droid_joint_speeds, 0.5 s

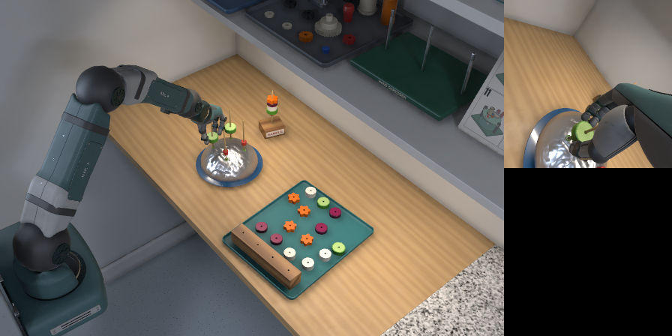R joints -25 40 95 7 0, 637 282 117, 2 0 -100, 91 42 2, 36, tips 15 22 124, 21 72 126, 4 72 125. Torso joints 676. Camera -37 -920 1316, 40 59 -70, 82 -57 -1

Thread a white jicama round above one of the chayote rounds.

[0.03, -0.26, -0.02, 0.28, 0.00, 0.63, 0.000, 0.000, 0.000, 0.000, 0.000, 0.000, 0.000, 0.000, 0.000, 0.000]
